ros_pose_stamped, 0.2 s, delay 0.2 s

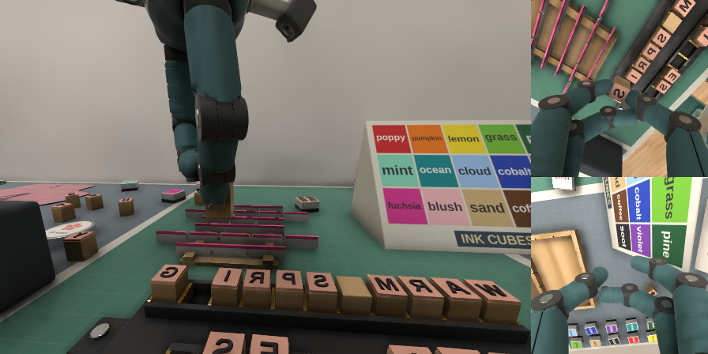R 418 -349 154, 1 1 -100, 100 -5 1, 7, tips 0 -21 145, 12 20 147, -12 -13 126. L 314 60 96, 5 0 -100, -86 -50 -4, 0, tips 0 14 145, 12 -14 147, -12 12 127. Base. Camera 183 8 124, 98 9 -19, 9 -100 0
right_pose: {position: {x: 0.4181, y: -0.3491, z: 0.1537}, orientation: {x: -0.725, y: -0.689, z: -0.009, w: 0.001}}
right_gripper: {position: 0.0073}
right_thumb: {thumb_x: 0.0000, thumb_y: -0.0210, thumb_z: 0.1453}
right_index: {index_x: 0.0115, index_y: 0.0196, index_z: 0.1466}
right_middle: {middle_x: -0.0115, middle_y: -0.0128, middle_z: 0.1260}
left_pose: {position: {x: 0.3137, y: 0.0595, z: 0.0963}, orientation: {x: -0.866, y: 0.499, z: -0.020, w: 0.011}}
left_gripper: {position: 0.0000}
left_thumb: {thumb_x: 0.0000, thumb_y: 0.0138, thumb_z: 0.1448}
left_index: {index_x: 0.0115, index_y: -0.0145, index_z: 0.1468}
left_middle: {middle_x: -0.0115, middle_y: 0.0116, middle_z: 0.1271}
base: {forward: 0.0000, left: 0.0000, turn_left: 0.000}

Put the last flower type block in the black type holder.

right_pose: {position: {x: 0.4653, y: -0.4400, z: 0.1186}, orientation: {x: -0.666, y: -0.746, z: -0.004, w: -0.001}}
right_thumb: {thumb_x: 0.0000, thumb_y: -0.0208, thumb_z: 0.1449}
right_index: {index_x: 0.0115, index_y: 0.0191, index_z: 0.1467}
right_middle: {middle_x: -0.0115, middle_y: -0.0132, middle_z: 0.1267}
left_pose: {position: {x: 0.2728, y: 0.0061, z: 0.0862}, orientation: {x: -0.863, y: 0.505, z: -0.025, w: 0.014}}
left_thumb: {thumb_x: 0.0000, thumb_y: 0.0048, thumb_z: 0.1411}
left_index: {index_x: 0.0115, index_y: -0.0068, index_z: 0.1443}
left_middle: {middle_x: -0.0115, middle_y: 0.0131, middle_z: 0.1259}
